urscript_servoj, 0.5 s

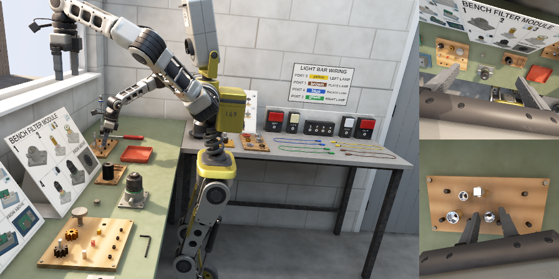R joints 89 42 -112 88 -99 55 -143, 533 -213 39, 25 7 -97, 25 -97 0, 36. L joints 140 32 -125 58 -53 108 -161, 486 296 448, 0 0 -100, 0 -100 0, 110. Torso joints 470. Base. Camera 68 1300 605, -5 -95 -32, -100 2 9
servoj([1.5585, 0.7269, -1.9620, 1.5395, -1.7346, 0.9550, -2.4996]) # right
rq_move(171) # right
servoj([2.4436, 0.5661, -2.1790, 1.0165, -0.9318, 1.8906, -2.8110]) # left
rq_move(0) # left
set_torso([0.470])
set_base([0.000, 0.000, 0.0000])

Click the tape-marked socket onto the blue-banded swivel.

servoj([1.5647, 0.7187, -1.9905, 1.5329, -1.7287, 0.9311, -2.4954]) # right
rq_move(241) # right
servoj([2.4429, 0.5713, -2.1801, 1.0276, -0.9327, 1.8840, -2.8068]) # left
set_torso([0.472])
set_base([0.000, 0.000, 0.0001])
